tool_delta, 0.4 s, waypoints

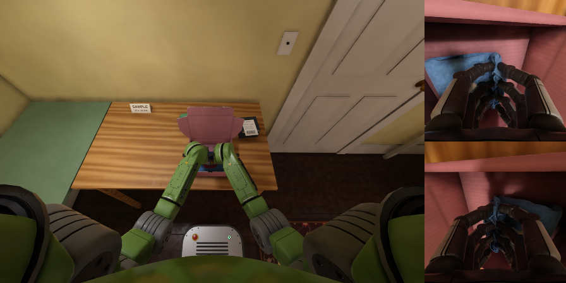R 32 804 418, -8 91 41, 0 41 -91, 2, tips 19 -6 146, 18 12 146, -18 6 148, -18 -7 145. L -44 803 419, 9 91 42, 0 -42 91, 2, tips 18 9 145, 18 -8 146, -18 -6 147, -18 9 146. Base. Head 0 57. Camera 836, 0 84 54, 100 0 0

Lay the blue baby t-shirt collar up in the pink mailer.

R500496500503500500530t499480500i500513500m500520498r500481501 L500503500498500500531t500515502i500482500m500480500r500516500 B500500500 E500500
